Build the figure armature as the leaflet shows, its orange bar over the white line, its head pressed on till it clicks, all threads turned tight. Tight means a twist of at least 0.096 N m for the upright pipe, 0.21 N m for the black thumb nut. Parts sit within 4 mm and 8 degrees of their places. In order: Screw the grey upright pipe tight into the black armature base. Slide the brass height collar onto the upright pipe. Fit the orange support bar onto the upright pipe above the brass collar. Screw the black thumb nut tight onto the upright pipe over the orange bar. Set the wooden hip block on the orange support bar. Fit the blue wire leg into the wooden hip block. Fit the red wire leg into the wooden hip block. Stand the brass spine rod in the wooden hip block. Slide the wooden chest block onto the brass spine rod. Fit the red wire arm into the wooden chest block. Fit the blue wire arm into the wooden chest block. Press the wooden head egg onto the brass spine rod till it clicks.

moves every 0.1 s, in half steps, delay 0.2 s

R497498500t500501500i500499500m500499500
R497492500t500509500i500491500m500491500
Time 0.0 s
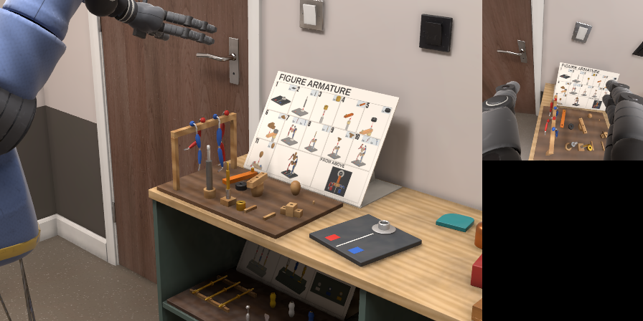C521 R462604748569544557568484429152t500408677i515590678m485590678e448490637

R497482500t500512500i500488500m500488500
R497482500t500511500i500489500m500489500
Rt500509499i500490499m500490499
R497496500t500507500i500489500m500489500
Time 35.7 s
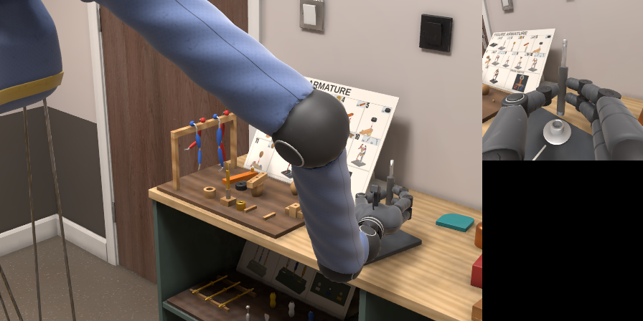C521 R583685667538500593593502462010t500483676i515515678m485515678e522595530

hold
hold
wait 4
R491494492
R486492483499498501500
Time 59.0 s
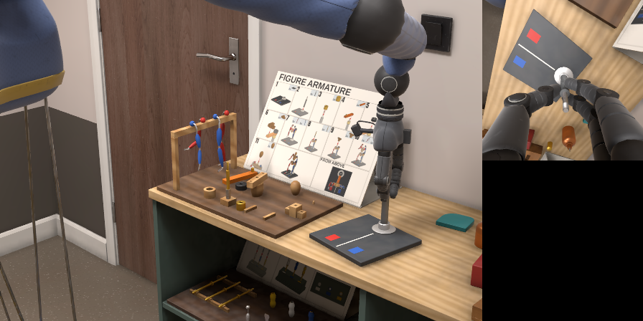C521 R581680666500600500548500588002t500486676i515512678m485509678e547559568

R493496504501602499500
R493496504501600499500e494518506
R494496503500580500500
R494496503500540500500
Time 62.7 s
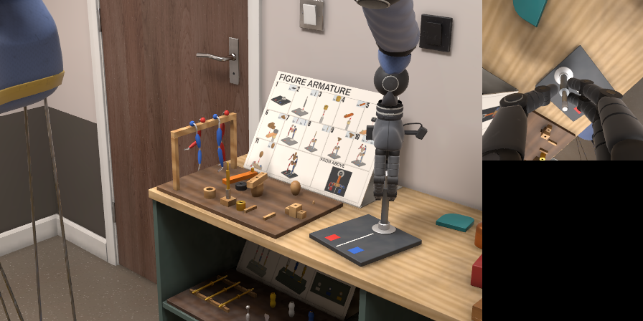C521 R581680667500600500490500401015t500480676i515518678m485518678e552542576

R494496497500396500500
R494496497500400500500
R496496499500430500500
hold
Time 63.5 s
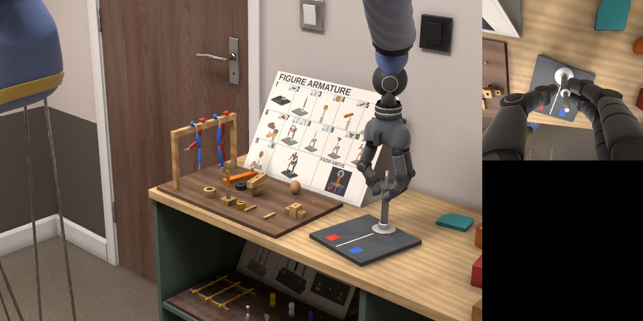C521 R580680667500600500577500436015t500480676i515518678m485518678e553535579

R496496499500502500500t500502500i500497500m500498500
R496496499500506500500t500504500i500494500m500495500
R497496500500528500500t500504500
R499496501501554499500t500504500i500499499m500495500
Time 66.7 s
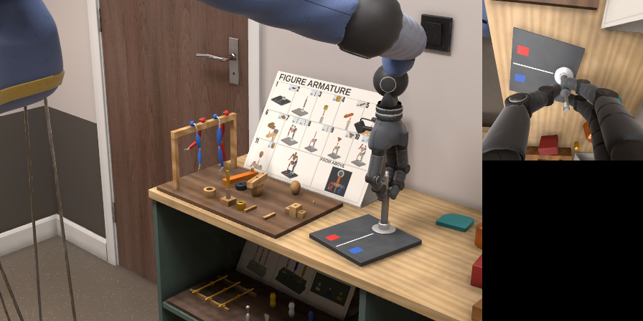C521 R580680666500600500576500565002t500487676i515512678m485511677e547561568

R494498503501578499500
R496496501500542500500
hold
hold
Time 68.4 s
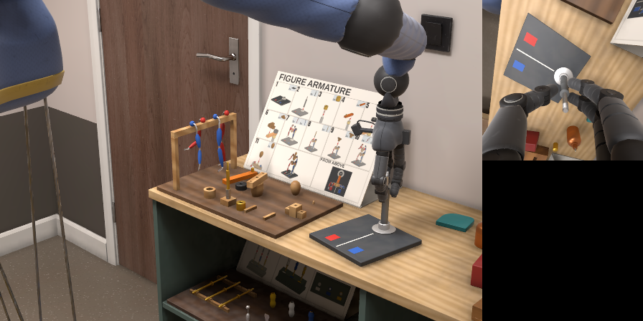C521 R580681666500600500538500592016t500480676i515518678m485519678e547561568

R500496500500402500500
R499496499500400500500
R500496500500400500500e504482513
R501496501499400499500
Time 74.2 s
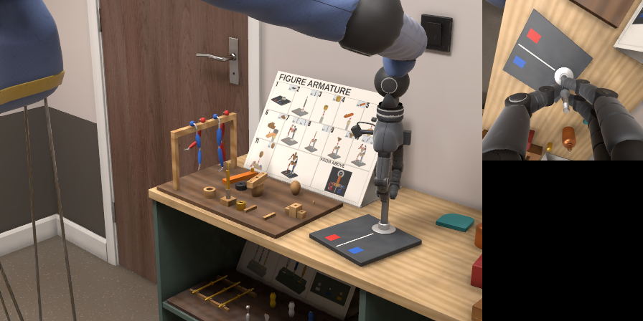C521 R581681666500600500539500592000t500487676i515510677m485509677e547560568

R494494503500578500500e496512507
R496494501500550500500
R497494503500518500500
hold
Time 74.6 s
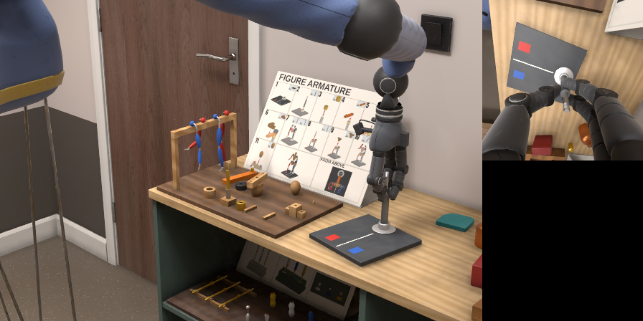C521 R580681666500600500569500573000t500487676i515510677m485509677e547562568

R497494500
R497494500500512500500
R497494503500548500500
R497494503501580499500t500520490i500485493
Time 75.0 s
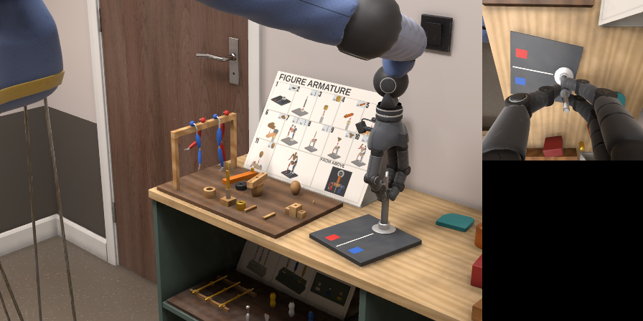C521 R580681666500600500574500567000t500487676i515510677m485509677e547562568

R497494503501566499500
R497494500500530500500t500522489i500484493
Rm500485493
hold
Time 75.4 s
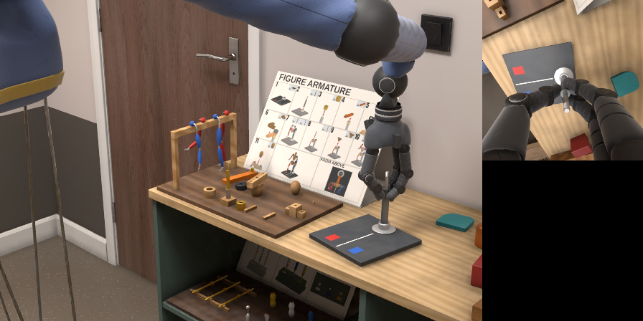C521 R580681666500600500595500532000t500487676i515509677m485509677e546564568

Rt500521489
Rt500515492i500490495m500491495
Rt500499498i500505499m500505499
Rt500485501i500517501m500517501
Rt500482501i500519501m500519501
Rt500483502i500520502m500520502
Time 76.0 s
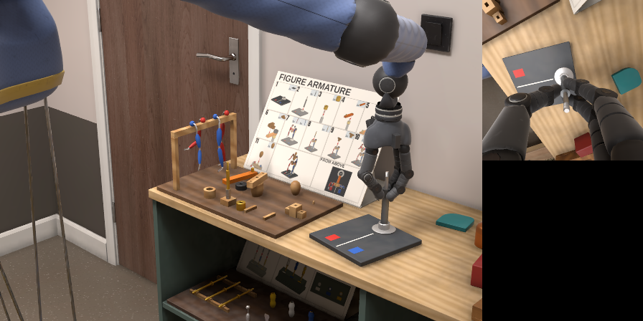C521 R580681666500600500596500530001t500487675i515510677m485510677e546565568

Rt500493501i500509501m500510501
Ri500502500m500503500
R497496500t500501500m500499500
hold
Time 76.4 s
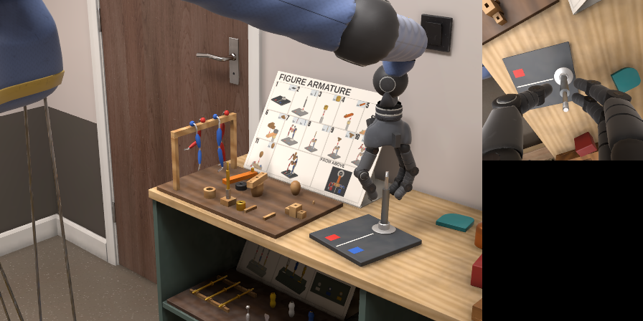C521 R580681666500600500596500529038t500469677i515530678m485530678e546565568

R497494500
R497490500e503492503
R497482500e506482503
R497464500e510470501
R496448499e513456498
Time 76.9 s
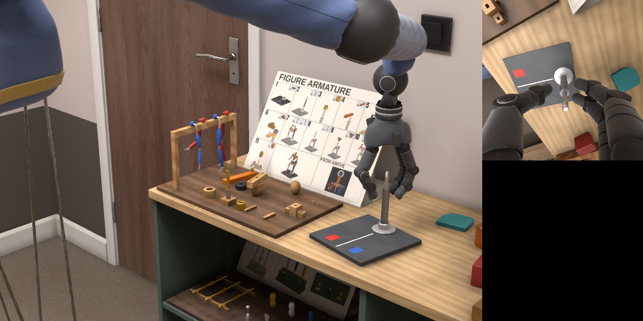C521 R580680667500600500596500529037t500470677i515529678m485529678e546564568

R496430499501500501500e515446495
R493416502504498504500e512450487
R480420506513496510500
R466436509524492515500
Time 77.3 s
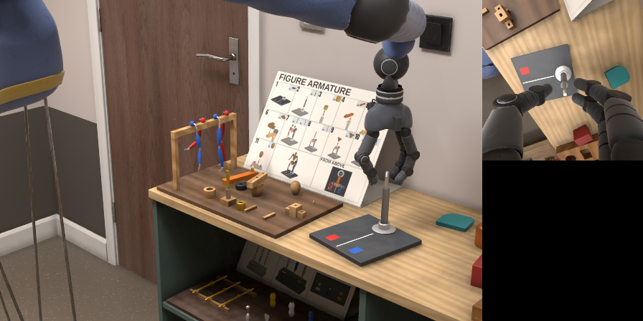C521 R580668667500600501596500529037t500470677i515529678m485529678e549555567

R447460512537488525500
R430480518549484530500
R414494523554482530500
R404498527557480527500
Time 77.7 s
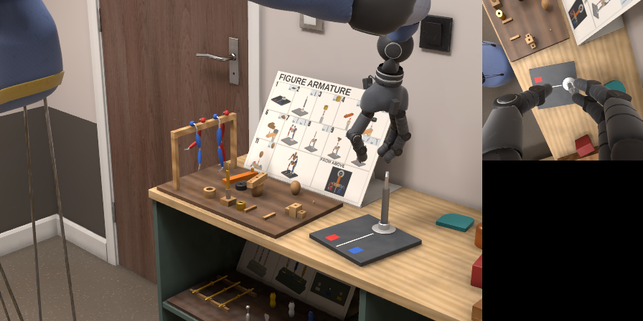C521 R569657670484596524592506538037t500470677i515529678m485529678e548550550

R396498530551478519500e479512430
R393498533543480510500
R386500538530480504500
R386504538518480495500
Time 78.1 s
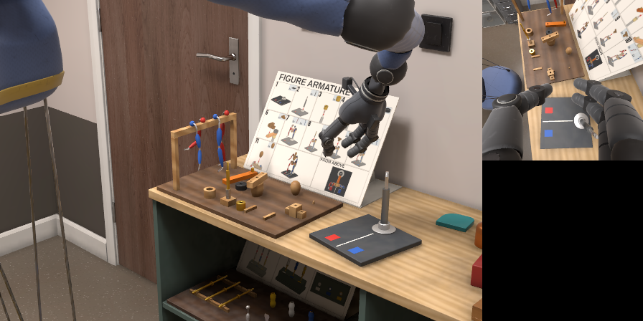C521 R552657677468582548586503551037t500470677i515529678m485529678e544551538

R389510538513482490500
R395518535511482488500
R400534532513482490500
R407552530515484493500
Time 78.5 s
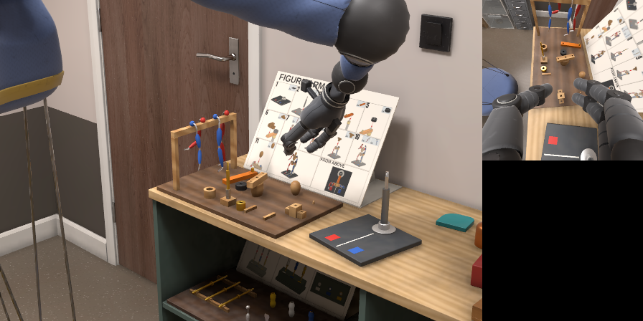C521 R526659685464577553577492563037t500470677i515529678m485529678e542557537

R417568526518488498500
R424580524521490501500
R438584521521490501500
R445584519518492501500
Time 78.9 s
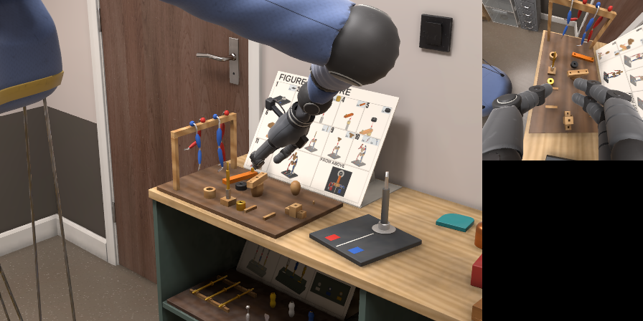C521 R511670691461572557570483569037t500470677i515529678m485529678e541565539

R458574518513496501500
R468562513508498500500
R479540510506500500500
R489522506
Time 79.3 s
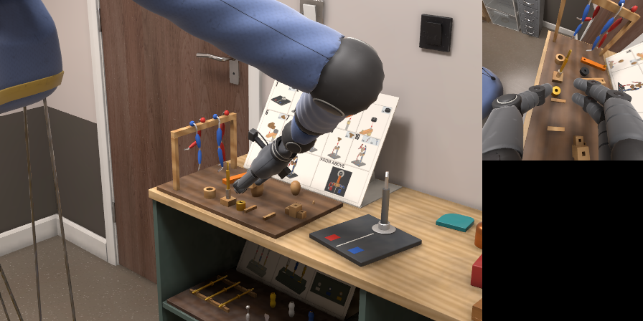C521 R500688696457565563567475570037t500470677i515529678m485529678e535580544

R493510502
hold
hold
hold
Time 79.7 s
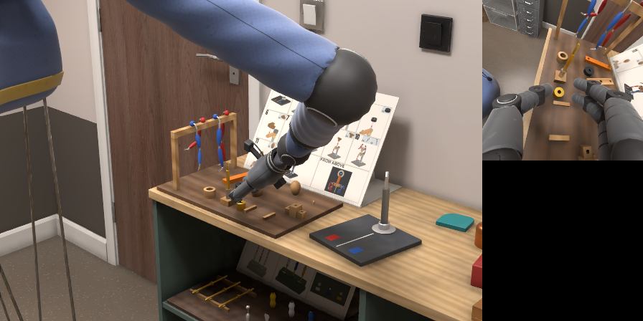C521 R498692696457564564567474570037t500470677i515529678m485529678e534583545

hold
R492516506501498499500e500506514
R486532512
R488534513500500497500
R490528510
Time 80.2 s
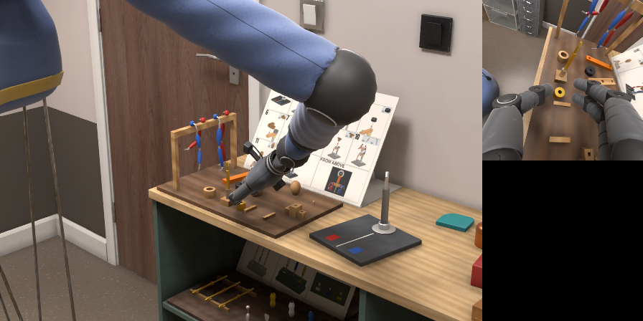C521 R498694697457564564566474570037t500470677i515529678m485529678e534583546

R492516506
R494508503
R496502501
hold
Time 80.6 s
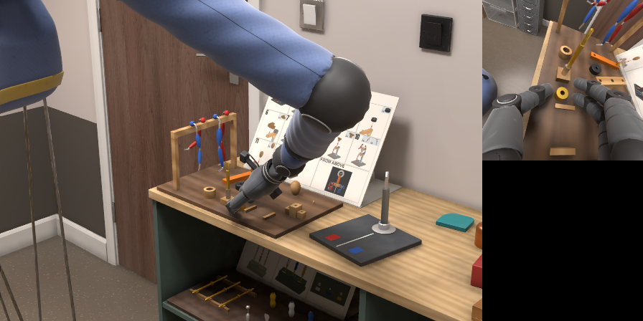C521 R496699699458564564566473570036t500470677i515529678m485529678e533587549

Rt500499500
hold
Rt500498500
R499498501
R497496500
Rt500499501
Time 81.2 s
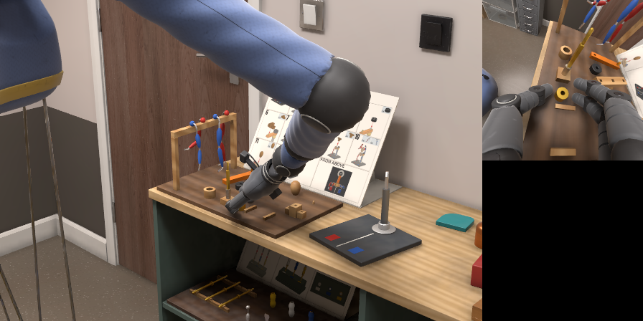C521 R496700699458564564566474570036t500470676i515529678m485529678e533588550

R497496500t500499501
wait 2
Rt500501500m500490500
Rt500516499
Rm500491500
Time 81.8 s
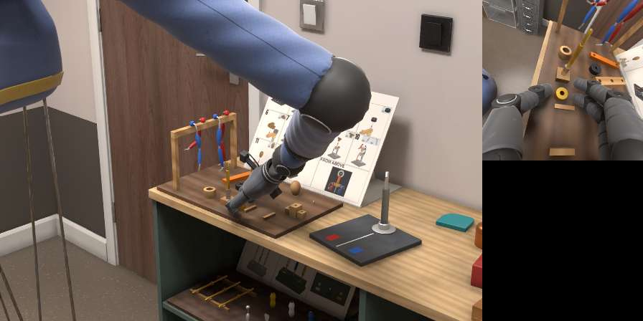C521 R496699699458564564566473570037t500469677i515529678m485529678e533587549

hold
R497496500t500506500
Rm500495499
Rm500492498
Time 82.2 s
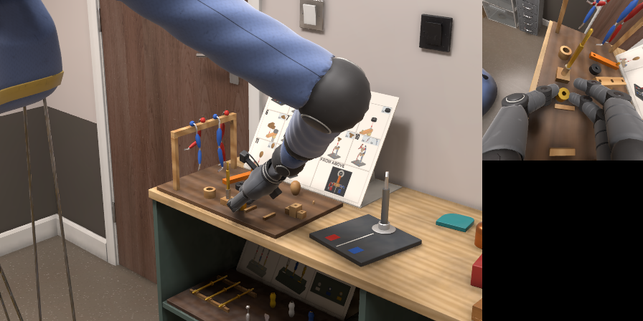C521 R496699699458564564566473570020t500483677i515529678m485521679e533588549

Rm500489497
Rm500487496
Rm500485496
Rm500485495
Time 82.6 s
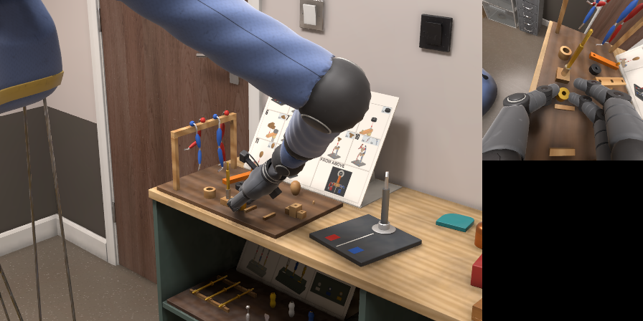C521 R496699699458564564566473570020t500483678i515529678m485520679e533588549

hold
R497496500
R497488500
R497476500
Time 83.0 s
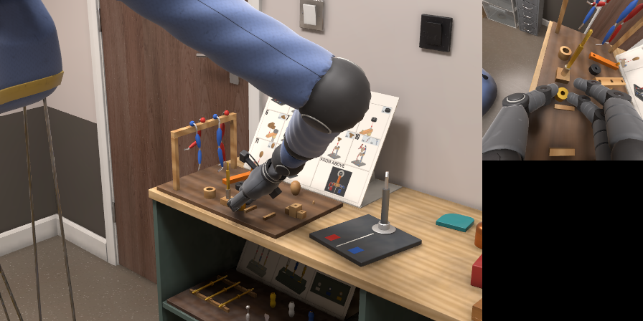C521 R496699699458564564566473570020t500481678i515529678m485518679e533587549

R499468499
R499468499
R497474497
R497480500
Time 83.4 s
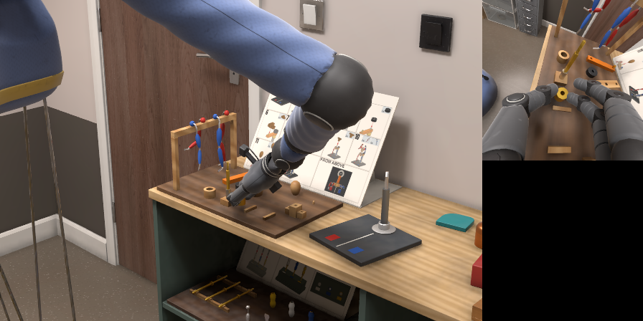C521 R496695699458564564566473570021t500480678i515529678m485518679e533586548

hold
hold
R497496500
hold
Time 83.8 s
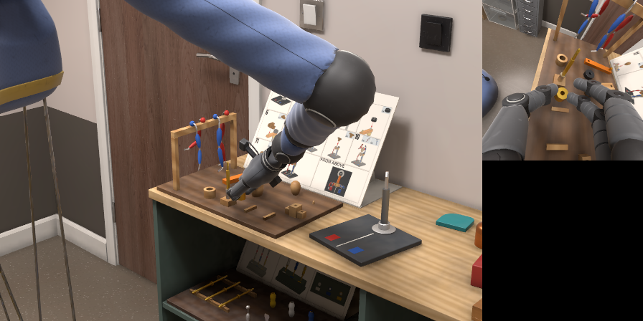C521 R496692699458564564566473570021t500480678i515529678m485518679e534584547

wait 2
R537480488500516500500
R576462476500532500500
R597452466501538499500e504454432
R596452467503538500500e503454439
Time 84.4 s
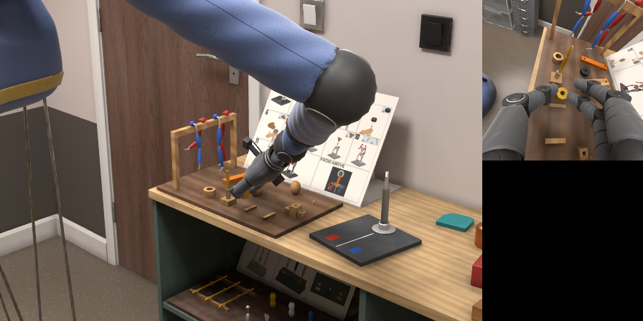C521 R502690698463565567571474565021t500480678i515529678m485517679e534583545

R593454467501540499500e500458442
R591454468501540499500e499460446
R591454468501540499500
R591454468501540499500
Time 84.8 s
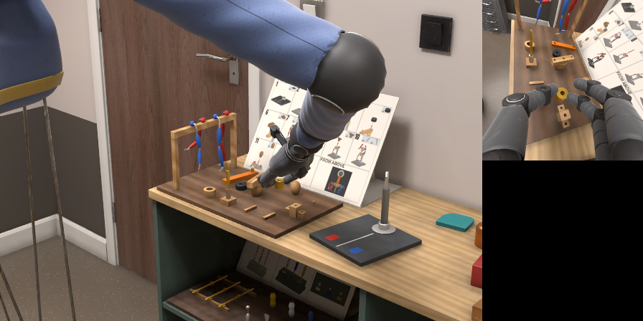C521 R522680691483564575586473543021t500480678i515529678m485517678e534574532

R591452468501540499500
R591454468503540500500
R590454470501540499500
R591454468501540499500
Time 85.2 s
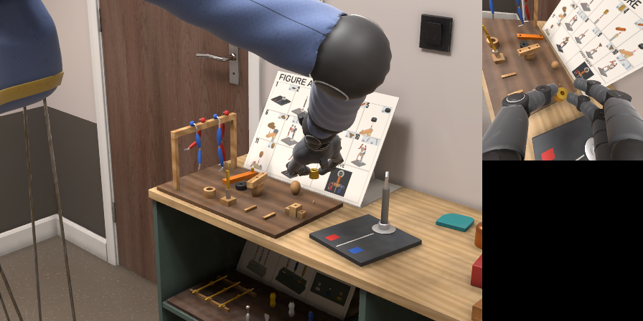C521 R543671685505564577595473517021t500480678i515529678m485517678e534566522

R593452470501540499500e502468483
R591452471501540499500e504470490
R587454473501538499500
R581462473500538500500
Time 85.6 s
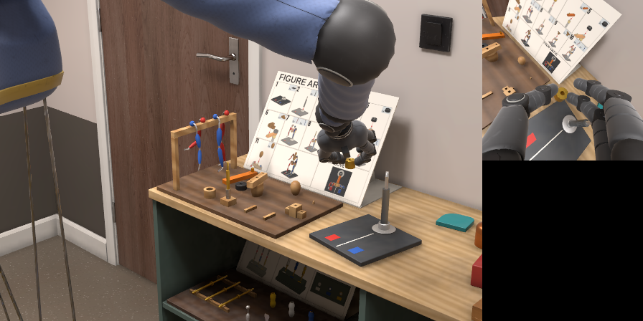C521 R563662678526564573596473489021t500480678i515529678m485517678e534559517

R566474475499532499500
R549488478499524499500
R527504484500514497500
R510512490501508499500
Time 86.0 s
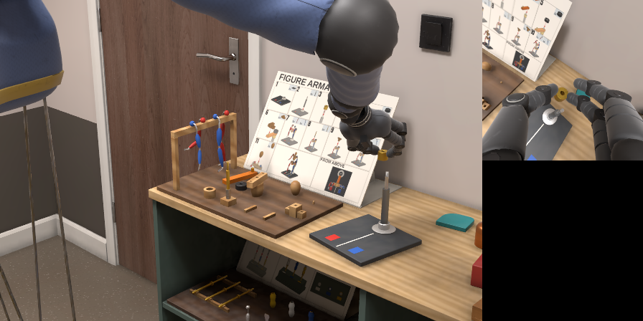C521 R580656672543564564590473467021t500480678i515529678m485517678e535555516

R500512494
R497506497
R496502499499500499500
hold
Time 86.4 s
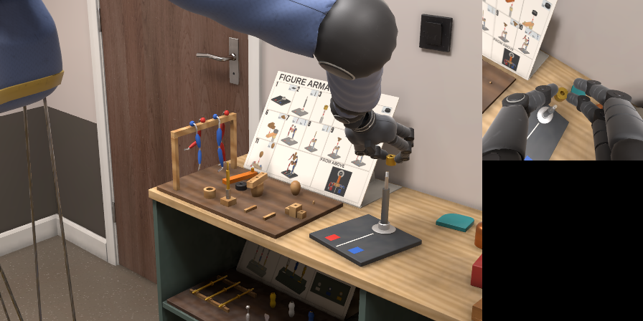C521 R583659670546563562588473462021t500480678i515529678m485517678e534556516

hold
hold
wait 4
R490500487501500501500
R481506476
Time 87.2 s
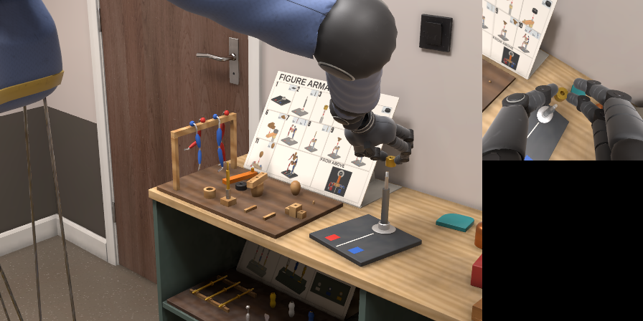C521 R583659670546563562588472462021t500480678i515529678m485517678e534556516

R483512478501498501500
R490514487
R497510497
R497506500
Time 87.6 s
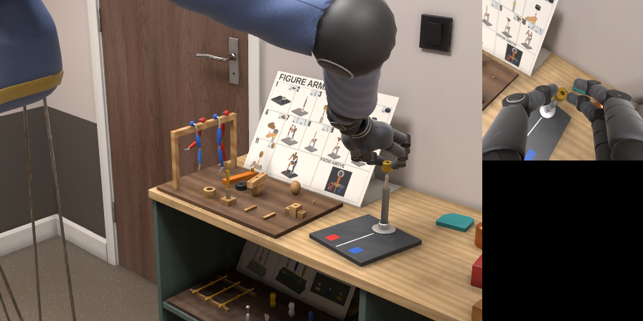C521 R580662667545563563589474463021t500480678i515529678m485517678e533555514

hold
hold
hold
hold
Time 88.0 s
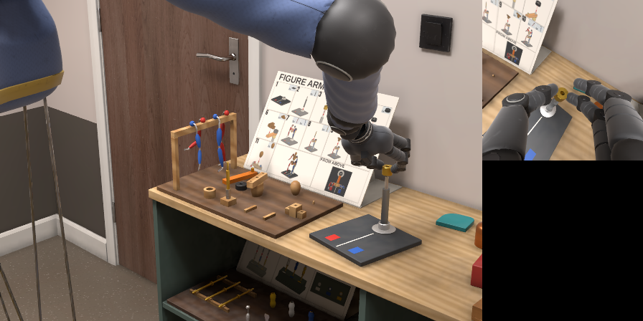C521 R580663667545563563589474463021t500480678i515529678m485517678e533556514

hold
R497518500
R497538500
R497542500e499526513
R497532500e500518511
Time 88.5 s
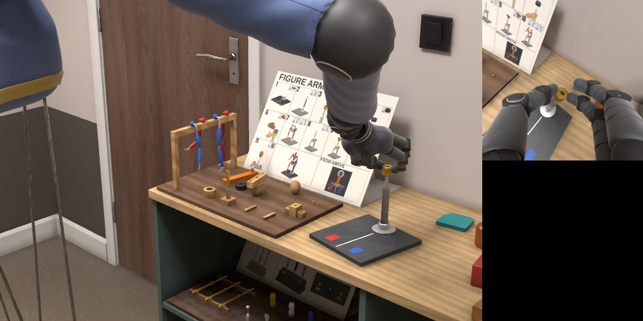C521 R580665667545563563589474463021t500480678i515529678m485517678e533557514

R497518500
R496508499
hold
hold
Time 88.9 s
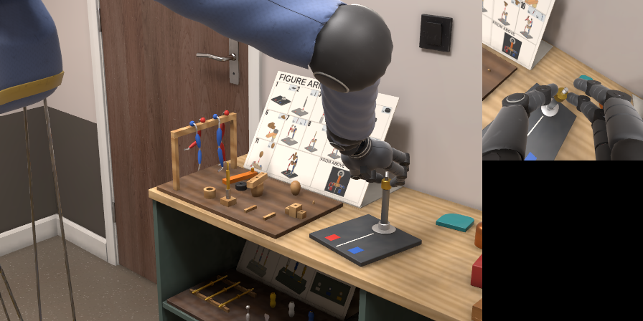C521 R580672667545563563589474463021t500480678i515529678m485517678e533561516

R499500499
hold
Rt500504499m500501500
Rt500502500
R497498500t500499500i500501500
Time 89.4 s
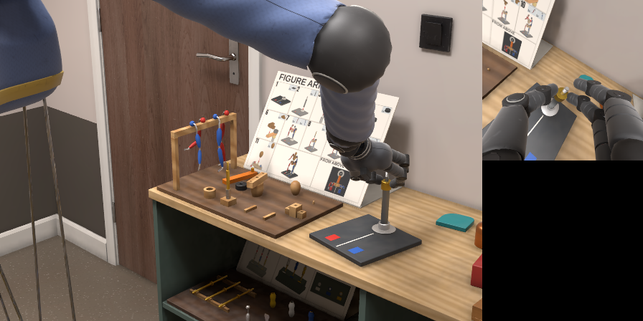C521 R580673667545563563589474463021t500480678i515529678m485518678e533561516

Rt500497500i500503500m500500499
R499494499t500496500i500504500m500502500
R497490497t500495500i500505500m500503500
R493482496t500489499i500507500m500510500
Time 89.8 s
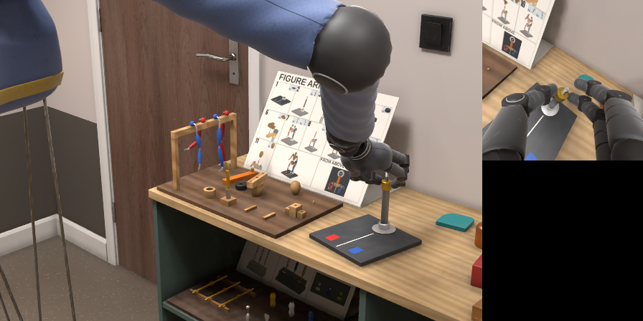C521 R580673667545563563589474463024t500479678i515531678m485520678e533561516

R490468493t500492499i500504500m500508500
R487454490499500499500i500499500
R477444500493494496500t500500499i500496500
R469440515486486492500i500494500
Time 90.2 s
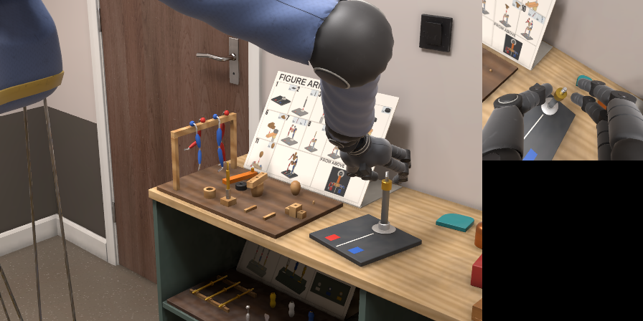C521 R579669665545563563589473462041t500469678i515537678m485528678e533559515

R457450539476476488500i500494500
R445466558467468482500
R434480575461460477500e520534566
R428488583458454474500e522544584
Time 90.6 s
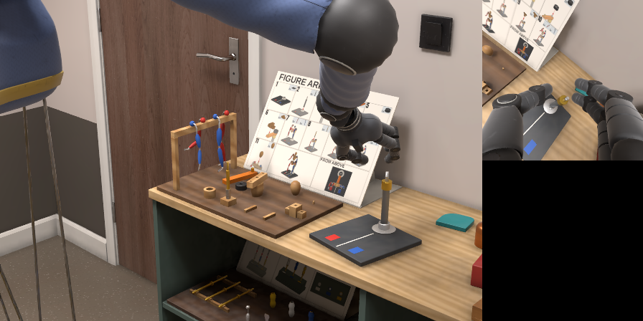C521 R572659670543568560590463478037t500470677i515530678m485529679e534554515

R423494589461450471500e520546592
R421496588464450468500
R421496585470450465500
R422496584472450465500
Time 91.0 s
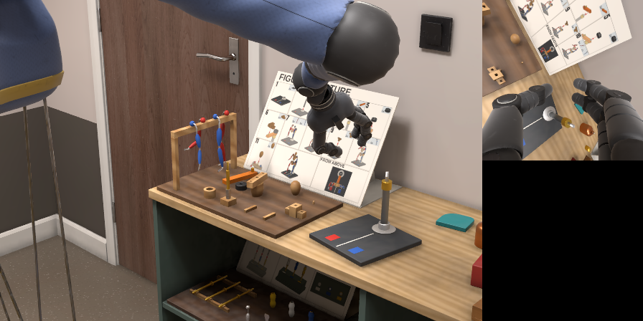C521 R556657689538576553578443525036t500470677i515529678m485529679e539565534

R422496584474450464500e507536588
R422496584475450462500e506530592
R422498584474450464500e505528599
R422500584470450468500e504524612
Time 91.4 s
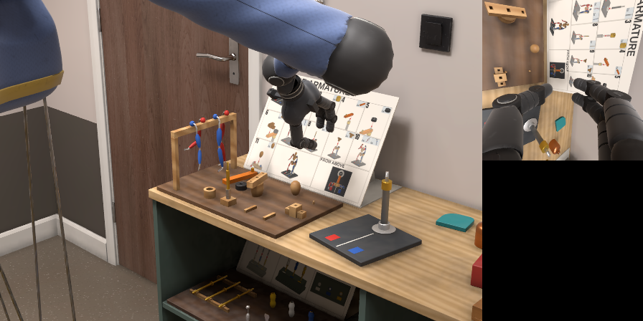C521 R542657705538576553551435556036t500470677i515529678m485529679e540572548

R425504584466450475500e500518630
R428510583460450481500e496512646
R431522583454448487500e489508661
R434530581452450492500e481500670
